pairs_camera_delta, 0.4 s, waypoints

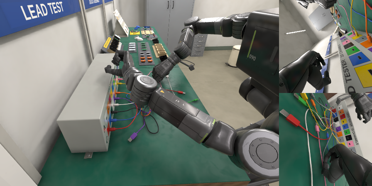R 101 -61 852, -34 60 72, -69 36 -62, 0, tips 17 35 106, 20 48 107, 7 44 67, -10 40 60, -21 40 54. L -121 -117 574, -91 -24 34, -41 69 -60, 10, tips 17 -29 106, 17 -65 108, 6 -43 75, -10 -40 66, -21 -39 60. Base. Camera 431, -2 -83 -56

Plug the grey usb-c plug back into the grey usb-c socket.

R: position x=-3 y=+0 z=+2 rotation rx=+0.0 ry=+0.1 rz=+0.2 grip=+1 thumb thumb_x=+2 thumb_y=+7 thumb_z=-3 index index_x=+1 index_y=-7 index_z=-5 middle middle_x=+0 middle_y=+1 middle_z=-4 ring ring_x=-1 ring_y=+2 ring_z=-3 little little_x=+0 little_y=+1 little_z=-2 | L: position x=-1 y=+0 z=+0 rotation rx=+0.0 ry=+0.0 rz=-0.1 grip=+1 thumb thumb_x=+0 thumb_y=+0 thumb_z=+0 index index_x=+0 index_y=+0 index_z=+0 middle middle_x=+0 middle_y=+0 middle_z=+0 ring ring_x=+0 ring_y=+0 ring_z=+0 little little_x=+0 little_y=+0 little_z=+0 | base forward=+0 left=+0 turn_left=+0.0
